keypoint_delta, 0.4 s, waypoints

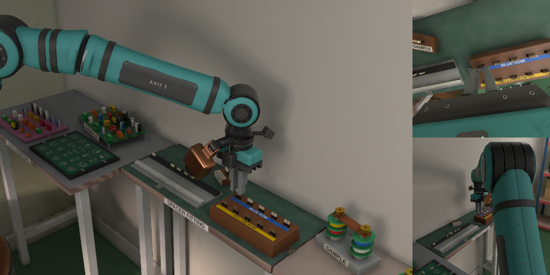R 85 691 1060, 0 100 0, 69 0 -73, 14. Base. Camera 764, 0 46 89, 100 -1 0

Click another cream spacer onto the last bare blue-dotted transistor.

R500505500503501496495501504 B500500500
